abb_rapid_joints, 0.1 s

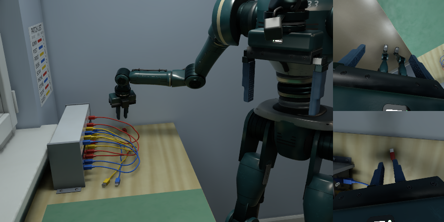R joints -15 36 52 73 16 -84 61, 150 -730 86, -13 -31 -94, -93 37 1, 23. L joints 106 34 -93 81 102 -97 47, 524 180 427, 0 0 -100, 0 -100 0, 110. Torso joints 485. Base. Camera 1074 430 615, -68 -65 -33, -68 73 -4
T_ROB_R: MoveAbsJ [-15.0,35.9,52.3,73.3,16.3,-83.6,60.8], vmax, fine, tool0;
T_ROB_R: g_MoveTo 22.7;
T_ROB_L: MoveAbsJ [105.8,34.0,-93.4,81.0,102.2,-97.4,47.4], vmax, fine, tool0;
T_ROB_L: g_MoveTo 110.0;
Set_torso [484.6];
Set_base [0.0,0.0,0.0];

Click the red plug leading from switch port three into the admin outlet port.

T_ROB_R: MoveAbsJ [-13.7,36.2,52.9,67.4,14.8,-80.4,62.7], vmax, fine, tool0;
